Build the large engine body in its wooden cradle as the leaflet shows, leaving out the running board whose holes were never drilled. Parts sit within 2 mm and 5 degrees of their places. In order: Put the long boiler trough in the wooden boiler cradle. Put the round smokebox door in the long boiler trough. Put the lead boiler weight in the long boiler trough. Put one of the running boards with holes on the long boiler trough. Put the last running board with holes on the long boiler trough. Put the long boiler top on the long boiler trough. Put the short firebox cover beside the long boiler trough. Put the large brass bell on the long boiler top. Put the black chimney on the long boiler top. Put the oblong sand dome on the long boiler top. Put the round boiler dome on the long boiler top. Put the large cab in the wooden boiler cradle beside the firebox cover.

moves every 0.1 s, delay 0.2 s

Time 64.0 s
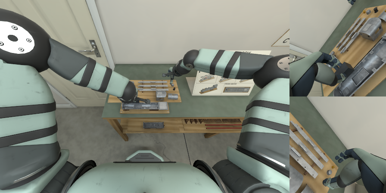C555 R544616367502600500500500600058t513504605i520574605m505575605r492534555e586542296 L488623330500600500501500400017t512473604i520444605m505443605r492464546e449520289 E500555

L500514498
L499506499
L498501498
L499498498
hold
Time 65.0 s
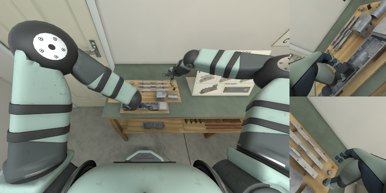C555 R544616367502600500500500600058t513504605i520574605m505575605r492534555e586542296 L490631327500600499502499400017t512473604i520444605m505443605r492464546e457525292 E500555

hold
Lt502481493m500510496
hold
hold
L498499498
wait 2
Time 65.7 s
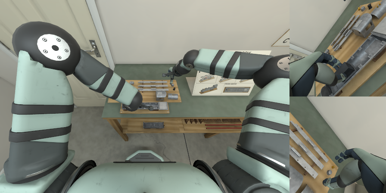C555 R544616367502600500500500600058t513504605i520574605m505575605r492534555e586542296 L490631328500600500502500400017t512473604i520444605m505443605r492464546e458525292 E500555

hold
hold
hold
hold
L500499499
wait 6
L499499499
L499500499
L499502499
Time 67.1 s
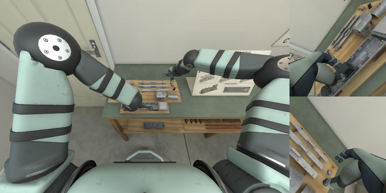C555 R544616367502600500500500600058t513504605i520574605m505575605r492534555e586542296 L490632327500600500502500400017t512473604i520444605m505443605r492464546e458525292 E500555

L499502498
L499502498
L500500498
hold
L500498498500500500500
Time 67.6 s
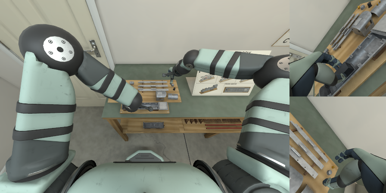C555 R544616367502600500500500600058t513504605i520574605m505575605r492534555e586542295 L490633327500600500502500400017t512473604i520444605m505443605r492464546e458526293 E500555

hold
L499500498
L499502498t502486495i499508498m500508497
Lt501495499i500503500m500503499
L500500498t500501500i500499500m500499500
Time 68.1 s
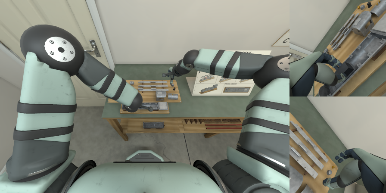C555 R544616367502600500500500600058t513504605i520574605m505575605r492534555e586542295 L490634327500600500502500400017t512473604i520444605m505443605r492464546e459527293 E500555

hold
Lt500501500i500499500m500499500
Lt500501500
Lt500503500i500498500m500498500
Lt500504500i500497500m500497500
Lt500503500m500497500
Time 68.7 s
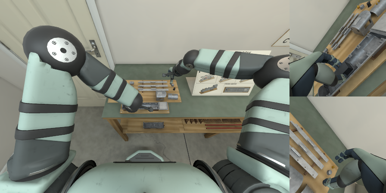C555 R544616367502600500500500600058t513504605i520574605m505575605r492534555e586542296 L490634327500600500502500400021t513475604i520441606m506441606r492464546e459527293 E500555

Lt500504500m500499500r500501502
Li500501500m500501500r500502505
Lt500503500r500502507
hold
Lr500500504
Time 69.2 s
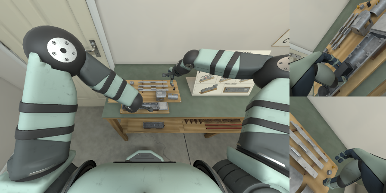C555 R544616367502600500500500600058t513504605i520574605m505575605r492534555e586542296 L490634327500600500502500400029t512480604i520439606m506439606r492466549e459527293 E500555

hold
L499497499r500500502
L499487499
L499477499
L499482499
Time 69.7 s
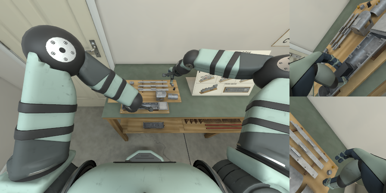C555 R544616367502600500500500600058t513504605i520574605m505575605r492534555e586542296 L490633327500600500502500400029t512481604i520440606m506439606r492466555e459527293 E500555

hold
L500499499
hold
hold
hold
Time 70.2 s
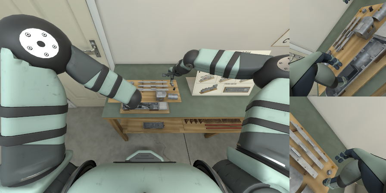C555 R544616367502600500500500600058t513504605i520574605m505575605r492534555e586542296 L490627328500600500502500400029t512481604i520440606m506439606r492466555e456522290 E500555

Lt500501500i500499500m500501499
Lt500507501i499492501m499508495
Lt500517501i496481501m499521480
Lt500525500i496475499m499521468
Lt500523498i495479497m501514467
Li496489497m502505479
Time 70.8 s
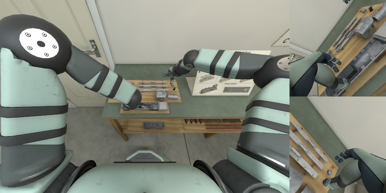C555 R544616367502600500500500600058t513504605i520574605m505575605r492534555e586542296 L490627327500600500502500400038t512491606i518427607m503454594r492466555e457522290 E500555

Lt501507498m500502488
hold
Lm500500496
hold
hold
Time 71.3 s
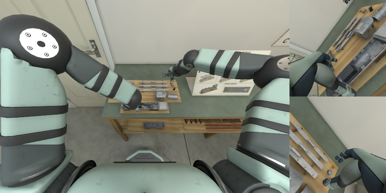C555 R544616367502600500500500600058t513504605i520574605m505575605r492534555e586542296 L490627327500600500502500400060t513511603i513413604m505464563r492466555e457522290 E500555

Ri500501500m500499500
Rt500497500i498505500m499490498
Rt500491500i496510500m499474485
Rt500487499i495513499m500465467
Rt500488498i494510498m501473462
Rt500493499
hold
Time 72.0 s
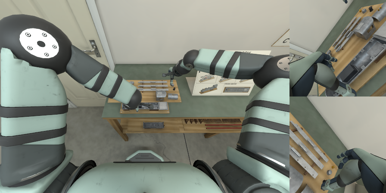C555 R544616367502600500500500600058t513494604i516586605m504543583r492534555e586542296 L490627327500600500502500400060t513511603i513413604m505463562r492466555e457522290 E500555

Rm500499495
hold
hold
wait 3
R496521497t500507501i500491502 L501497520t500492502i500503501
R493542495501500500500t500511501i500488502 L503495541t500488502i500507501
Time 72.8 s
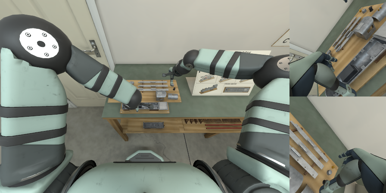C555 R544616367502600500500500600060t512490603i512589604m505536562r492534555e586542296 L490627327500600500502500400060t513511603i513413604m505463562r492466555e457522290 E500555

R494545497t500513501i500486501e497526512 L503495551500501500500t500486501i500510501
R497535499t500512500i500488500e499523509 L503496552501501500500t500488500i500511500
R499525499t500512500i500489500 L504495550t500491499i500510499
R500517497t500512500i500489500 L504495546501501500500t499491500i499510500
R500508497t500512500i500495500 L503504538t500490500i500510500
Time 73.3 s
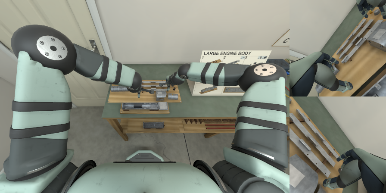C555 R542635366502600500500500600038t513504604i513572605m505536562r492534555e585551299 L492625350500600500502500400039t513495605i513425606m505463562r492466555e454527294 E500555

Rt500504500i500495500 L501515528t500495500i500505500
Rt500502500i500496500 L500524515t500497500i500505500
Rt500502500 L500527504t500498500i500504500
Rt500505499i500494499 L499523499t500497500i500504500e500519509
Rt500501500i500499500 L499516498t500499500i500501500
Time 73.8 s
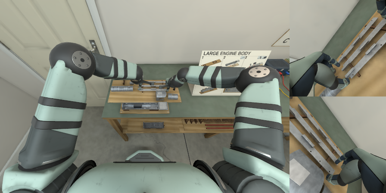C555 R543638366502600500500500600022t513515605i513563605m505536562r492534555e585554301 L493632366499600501501501400024t513486605i513436605m505463562r492466555e457538300 E500555

Rt500501500i500499500 L499508498t500495499i500506499r500500499
R499499499i500501500 Lt500499500i500501500r499500500
Lt500497500i500504500r499500500
Lt501491499i501508499m500500498r500500498
Lt500498500i500501500m500500501r501500500
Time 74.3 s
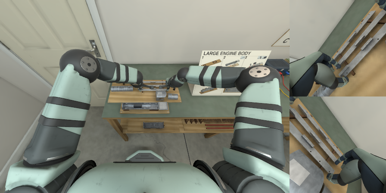C555 R543638366502600501500499600018t513517604i513560605m505536562r492534555e585554301 L493638366500600501501501400018t513483604i513441605m505463562r491466555e458543303 E500555

Rt500502500 Lm500500501
Rt500504500i500498500 Lm500500501
Rt501511498i501490498m500500498r500500498 Lr500500501
Rt500501500i500499500m500501500r500501500
Rt500507499i500494499r500500499
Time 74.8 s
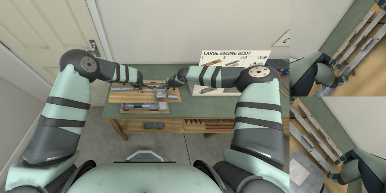C555 R543638366502600501500499600016t513520604i513560605m505536562r492534555e584554301 L493638366500600501501501400015t513480604i513442605m505463563r492466555e458543303 E500555

Rt499495501i499504501m500500501r500500501
Rm500500501
hold
hold
hold
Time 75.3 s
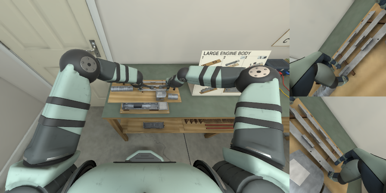C555 R543638366502600501500499600014t512521604i513558605m505537562r492534555e584554301 L493638366500600501501501400015t513480604i513442605m505463562r492466556e458543303 E500555

hold
R499499499
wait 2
R499504499 L499504500501500499500
R499509499 L499509501
R500511499501501501500 L499512501
R500508499 L500510499
R500505498500500500500 L500505499
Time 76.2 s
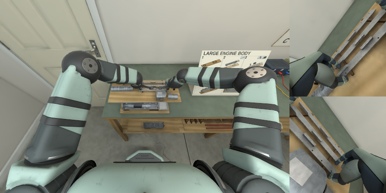C555 R542641366502600501500499600016t512520605i513559605m505537562r492534555e584555301 L493641367500600502501502400015t513480604i513442605m505463562r492466556e458544304 E500555

hold
hold
hold
Rt500505500i500497500 Lt500497500i500503500
Rt500506500i500496500 Lt500495500i500504500
Li500505500
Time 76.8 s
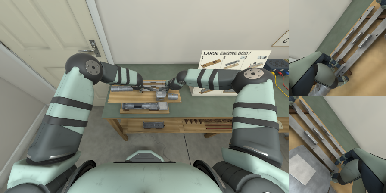C555 R543643366501600501500499600016t512520605i513559605m505537562r492534555e584556302 L493643367500600502501502400015t513480604i513442605m505463562r492466556e458547304 E500555

Rt500505500i500496500 Lt500496500i500505500
Rt500504500i500496500 Lt500496500i500505500
Rt500501500i500499500 Lt499500500i500501500
R499499499t501504499i501496499m500500499r500500499 Lt500496499i500505499m500500499r500500499
Rt501507498i501493498m500500497r500500497 Lt500494498i501507498m500500497r500500497
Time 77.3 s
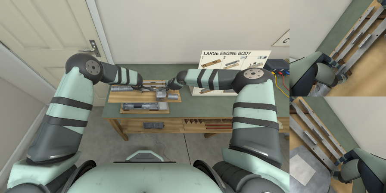C555 R542643366501600501500499600008t512526605i512555606m505537562r492534555e584556302 L493643367500600502501502400008t513476605i513447606m505463562r492466556e458547304 E500555

hold
Rt501508498i501492498m500500497 Lt500492498i501508498m500500497
Rm500500497r500500498 Lt501492498m500500497r500500498
Rr500500498 Lr500500498
Rm500500497r500500498 Lm500500497r500500498
R499496499 L499496498
R499490499i501493498m500500498r500501498 L499490498m500500497r500500498
R499482499 L499482498
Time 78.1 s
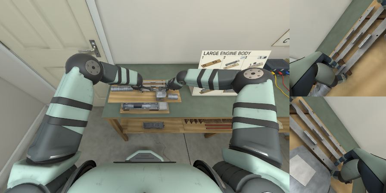C555 R542643366501600501500499600007t512526605i513554605m505537557r492534551e584556302 L493643367500600502501502400007t513475604i513448606m505463557r492466551e458547304 E500555

R499474498m500500498 L500474498t500495499r500499498
R499469498r500501499 L499469498i501505498
R500468498t499495502i499505502m500500507r500499506 L499467499t500494499
R496470493t499499502i499502502 L495470494r500499499
R488474484t499500502m500500507r500499506 L489474484
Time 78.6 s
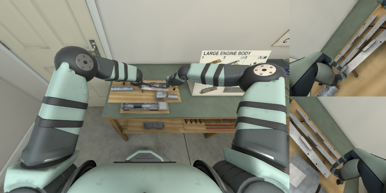C555 R542632366501600501500499600000t513534603i514547603m505537554r492535549e585550299 L493633366500600502501502400003t513473604i513451605m506463554r492465549e457539301 E500555

R480482472t500504500i500497500e496489497 L480482472
R473491462t500506500i501495500 L473491463
R476498467 L476497467500501500500
R488500484t500503500i501496500 L488499483
R498500497i500496500
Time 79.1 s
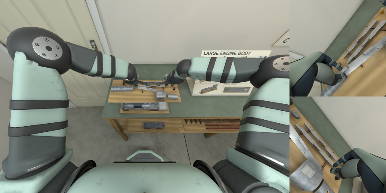C555 R535621356501600501500499600000t513534605i513548605m505537562r492534555e583542297 L486622356501600502501502400003t513472604i514452604m506463554r492464548e448527294 E500555

Rt500506498i500495498r500500499 L501501501
Rt501509497i501492497m500500497r500500497
Rt501505498i501495498
Rt501505498
Ri501497499r500500499
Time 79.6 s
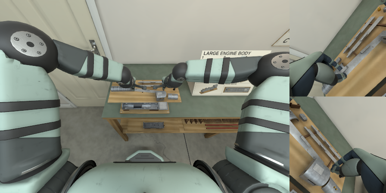C555 R532622352501600501500499600000t512537605i514545605m505537562r492534554e582541297 L483622352500600502500502400003t513473604i514452604m506463554r492464548e445525293 E500555

Rt500495501i500507502m499499506
Rt499478503i500522503m499506526
Rt498462501i503531502m499527542r500500502
Rt500459498i504535497m501548538r500500503
Rt501471496i504524496
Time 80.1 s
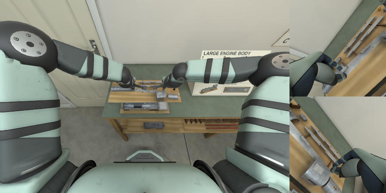C555 R532622352501600501500499600000t512532606i514553608m504535567r492534552e582541297 L483622352500600502500502400003t513473604i514452604m506463554r492464548e446525293 E500555

Rt502484497
Rt501493498i503508498m500514500
Rm500508500
Rm500506500
R497500499501499502500t500504501i500497501m500495500
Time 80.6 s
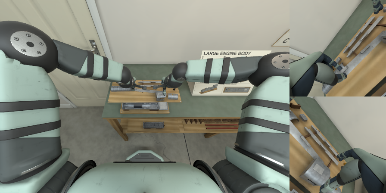C555 R532622352501600501500499600081t513490604i518586605m505584605r492534555e582541297 L483622352500600502500502400003t513473604i514452604m506463554r492464548e446525293 E500555

R491501499502497509500t500508501i500493501m500490500
R486501499503495515500t500511501i500490501m500488500
R485501499504494517500t500511500i500489500m500489500
R485502499504493517500t500511500i500490499m500490500
R484502500504494517500t500511500i500490500m500489500
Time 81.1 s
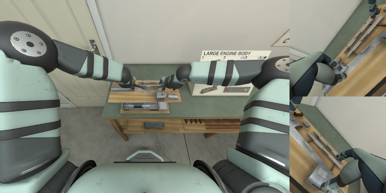C555 R529622352490599504496496600071t513497605i520581606m505580605r492534555e587544296 L483622352501600502500502400003t513473604i514452604m506463554r492464548e446525293 E500555

R484502500504494516500t500512500i500490500m500489500
R484502500504494516500t500512500i500489500m500488500
R484502500504494517500t500510500i500489500m500495500
R484502500504494517500t500503500i500495500m500495500
R484502500504494516500t500503500i500496500
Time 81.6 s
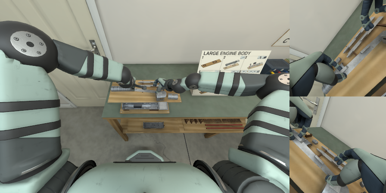C555 R519624353460591507487486598039t513513605i520566606m505564605r492534555e598555293 L483622352500600502500502400003t513473604i514452604m506463554r492464548e446525293 E500555

R484503500504494515500t500501500
R486504501503496512500t500506499i500496499m500496499r500500498e501525502
R487506501502498506500t500501500i500499500m500499500r500500501e494517506
R489505501t500501500r500500501e492508507
Rr500500501
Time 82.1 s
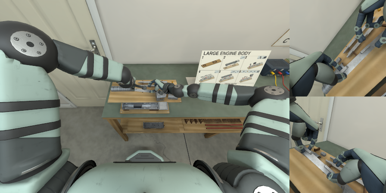C555 R510625353436576507482476595026t513519604i520558605m505558605r492534555e602568293 L483622352500600502500502400003t513473604i514452604m506463554r492464548e446525293 E500555

R498500499i500501500m500501500
hold
Rt500501500i500499500m500499500
Rt500505499i500497499m500497499r500500499
R499499499t500501500i500499500m500499500r500499500
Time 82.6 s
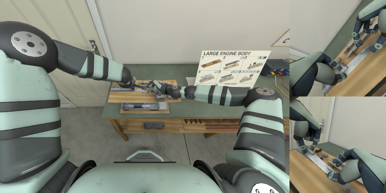C555 R507627354434575507481475595025t513520604i520558605m505558605r492534555e600570294 L483622352500600502500502400003t513473604i514452604m506463554r492464548e446526293 E500555

Rt500504499i500498499m500498499r500500499
Rt500499500i500500501m500501500r500500501
hold
Rm500501501
R499500499
R497503500502500501500
R495506501
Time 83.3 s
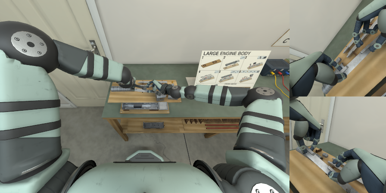C555 R507627354434575507481475595022t513522604i520556606m505557605r492534556e600570294 L483622352500600502500502400003t513473604i514452604m506463554r492464548e446526293 E500555

R495508502502500500500
R495506502
R496505501
R497502501
hold
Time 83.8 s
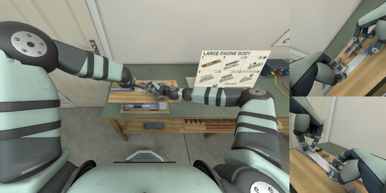C555 R505630355434574509482472594022t513522604i520556606m505557606r492534556e598573296 L483622352500600502500502400003t513473604i514452604m506463554r492464548e446526293 E500555

hold
Ri500497500m500498500
Rt500503501i500494500m500495500
Rt500504501i500493500m500494500
Rt500504500i500493499m500494499
Rt500506500i500493500m500494500
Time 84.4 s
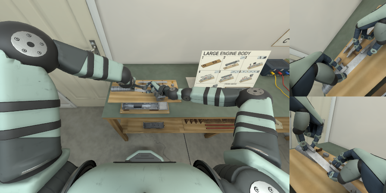C555 R505631356434574509482472594018t513523605i520553606m505554606r492534556e597573296 L483622352500600502500502400003t513473604i514452604m506463554r492464548e446526293 E500555

Rt500506500i500493500m500495500
Rt500503500i500499499m500495500
Rt499499500m500494500
Rt500504499i499494498m500498499
Rt500510497i499491498m500497498r500500498
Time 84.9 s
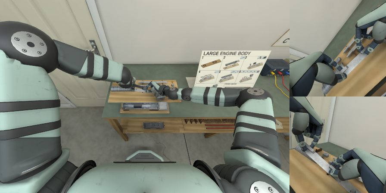C555 R505631356434574509482472594006t513528605i520547606m505547606r492534556e597573296 L483622352500600502500502400003t513473604i514452604m506463554r492464548e446526293 E500555

Rt501516495i498489498m499495496
Rt501517494m499493496r500500497
Ri497490496m499494497
R499500498r500500498
Ri497490496r500500498
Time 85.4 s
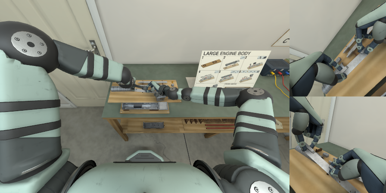C555 R505631356434574509482472594004t513529605i521545607m505546605r492534553e597573296 L483622352500600502500502400003t513473604i514452604m506463554r492464548e446526293 E500555

hold
Rr500500498
Li500505499
Ri497489496r500500498 Lt500496499i500502500m500500501r500500501
Lt500502500i500495501m500500502r500501504
Rr500501498 Lt499506500i499490501m500500506
Lt499508500i499489501m500500504r500501505
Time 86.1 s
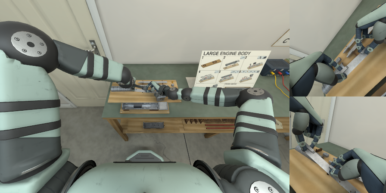C555 R505631356434574509482472594004t513530605i521546606m505546605r492534550e597573296 L483622352500600502500502400003t513473605i513452605m506463554r492464548e446526293 E500555

Lr500501505
Lt500503500i500497500m500500502
Rt503515495r500501499
hold
Lm500500502
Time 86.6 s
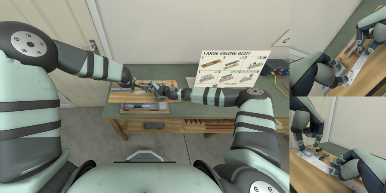C555 R505631356434575509481472594003t512530605i521544606m505546605r492535548e597574296 L483622352500600502500502400016t512480604i513441606m506463559r492466555e446525293 E500555

hold
hold
R500495500501499496500 L499492499
R501493502501498492500 L499485501
R503495506496499490500 L498487509500500500500
R507501509490502489500t504516494 L497494517499500500500
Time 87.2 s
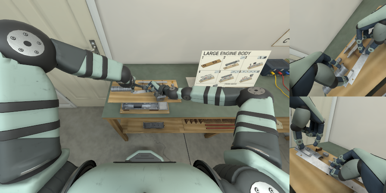C555 R505630356437577509480472594003t512529605i520544606m505546605r492536547e597572296 L483620352500600502500502400016t512481605i513441606m506463562r492466556e445525292 E500555

R509504512487504489500 L497501521498499500500
R510506513486504489500 L497502521
R510506512486504488500 L498501512
R510505511487504488500 L499499503500500500500
R510505510487504488500
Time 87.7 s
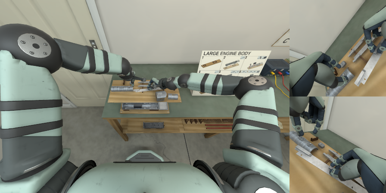C555 R510632361453588495481496598003t512530605i521544606m505546605r492536547e590563300 L482619362500600500501500400016t512481605i513441606m506463562r492466556e446527294 E500555

R510506510487503489500
R508508509490503491500
R506511506493502493500
R504512502496501496500
R502510500
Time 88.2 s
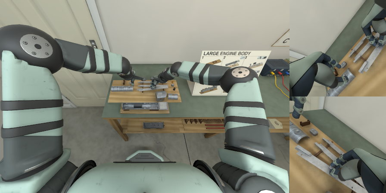C555 R516636367470592477489520597003t512530605i521544606m505546605r492536547e577558305 L482618362500600500501500400016t512481605i513441606m506463562r492466556e446527294 E500555

R501506499
hold
hold
hold
R500499499500507499500
R500499499500513499500
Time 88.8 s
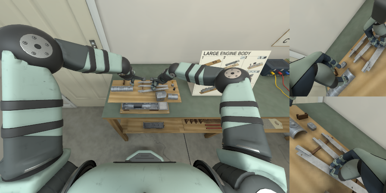C555 R517640367471593475490523597003t512530605i521544606m505546605r492536547e574560306 L482618362500600500501500400016t512481605i513441606m506463562r492466556e446527294 E500555

R500500499500512499500t505516494m500493496
R500501499499508499500
hold
R500499499500501500500
R500499499
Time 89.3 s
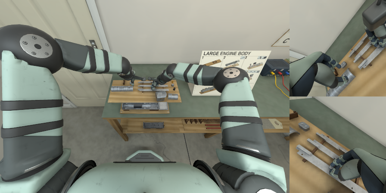C555 R517641368469593479506524597003t513529605i521544606m505546605r492536547e572560307 L482618362500600500501500400016t512481605i513441606m506463562r492466556e446527294 E500555

hold
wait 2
R500500499500499502500
R500500499499497503500
R500501499499497503500
R500502499t502512496i498493497m500496498
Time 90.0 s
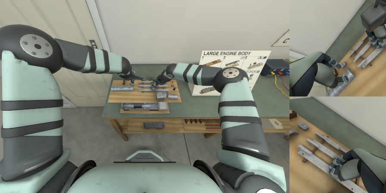C555 R517641368468593479506524597003t513529605i521544606m505546605r492536547e573560307 L482618362500600500501500400016t512481605i513441606m506463562r492466556e446527294 E500555

Rt501504499i499497499m500499499
Rt500499500i500501500m500501500
hold
Ri500501500m500501500
Rt501500500i500501500m500501500
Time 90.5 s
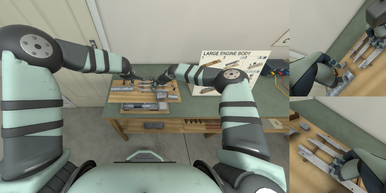C555 R517642368466591478502525597005t513528605i521545606m505546605r492536547e574561306 L482618362500600500501500400016t512481605i513441606m506463562r492466556e446527294 E500555

Rt500498500i500503500m500504500
Rt500495499i499506499m500507500r500499502
Rt500496499i499507499m500508500r500499504
Rt500499500m500507501r500499504
Rt500502500i500502500r500499505
